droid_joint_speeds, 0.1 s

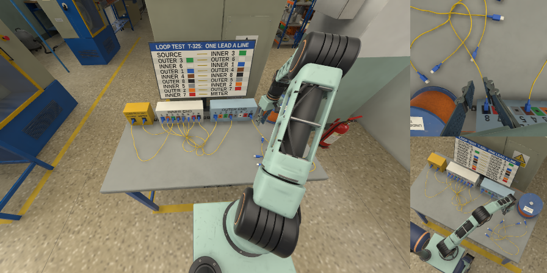R joints 27 46 3 83 -2 50 -41, 561 -241 96, 2 0 -100, -30 95 -1, 27. Torso joints 422. Base. Camera -5 131 701, 61 -3 -79, -5 -100 0

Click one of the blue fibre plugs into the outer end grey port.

[0.58, -0.33, 0.30, 0.67, -0.23, -0.30, -1.35, 0.81, 0.000, 0.000, 0.000, 0.00]
